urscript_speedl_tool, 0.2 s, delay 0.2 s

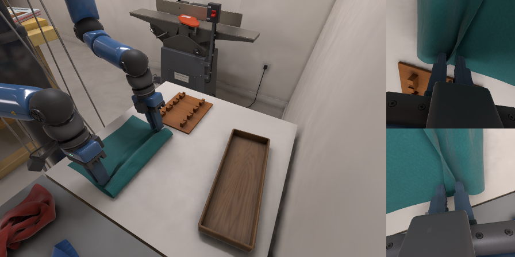R -230 476 300, 22 97 -13, 83 -26 -49, 15. L -107 475 515, 22 97 -13, -84 26 48, 16. Base. Camera 1323, 3 69 73, 100 -4 0

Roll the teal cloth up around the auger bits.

speedl(in_tool([-0.001, -0.009, -0.079, 0.27, 0.01, 0.00]), a=5) # right
rq_move(211) # right
speedl(in_tool([0.002, 0.010, -0.076, -0.24, -0.01, 0.00]), a=5) # left
rq_move(211) # left
set_base([0.000, 0.000, 0.00])
